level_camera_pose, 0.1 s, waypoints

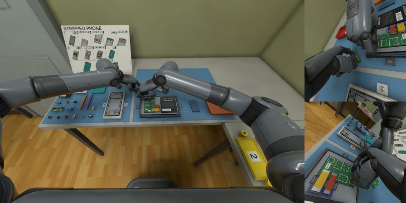R -32 511 425, 0 100 -1, -99 0 16, 2, tips 16 33 108, 25 59 109, 6 45 64, -14 42 57. L -121 510 475, -5 100 -4, -77 -6 -64, 0, tips 35 -77 95, 29 -110 121, 6 -40 65, -13 -38 59. Base. Head 0 52. Camera 1337, 0 78 62, 100 0 0
R492628356500600499401500516002t500500500i500500500m500500500r500500500 L470628369495600496423494436000t500500500i500500500m500500500r500500500 B500500500 E500500

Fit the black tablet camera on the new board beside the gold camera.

R492628356499600499401500516009t500495500i500504500r500500501 L470628369495600496424494436000m500500501 E500499
